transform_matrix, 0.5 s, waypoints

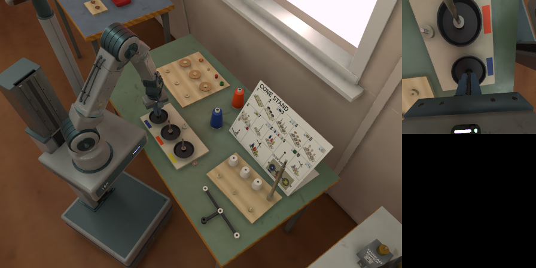R 105 375 68, 0 0 -100, -49 -87 0, 8. Base. Camera 787 -326 1236, -30 49 -82, 85 52 0
matrix: 0.873 -0.488 0.001 0.105 -0.488 -0.873 0.002 0.375 0.000 -0.002 -1.000 0.068; gripper: 0.008
base: 0.000 0.000 0.000

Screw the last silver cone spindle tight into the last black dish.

matrix: -0.050 -0.999 -0.004 0.105 -0.999 0.050 0.000 0.374 0.000 0.004 -1.000 0.067; gripper: 0.000
